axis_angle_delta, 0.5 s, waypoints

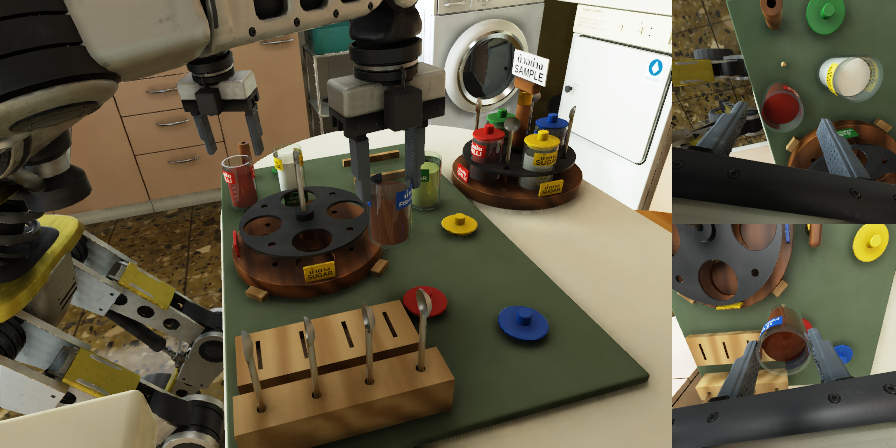R 525 -180 166, 0 0 -100, 94 33 0, 52. L 301 83 125, 3 11 -99, 96 -26 0, 76. Base. Camera 464 -627 400, -1 85 -53, 100 -5 -8

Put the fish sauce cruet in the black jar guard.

right position: -4.8 11.1 -1.2; rotation: 0.00 0.01 1.00 35.5; gripper: 4.1
left position: -0.4 0.4 -0.3; rotation: 0.86 -0.31 0.41 1.3
base: 0.0 0.0 0.0
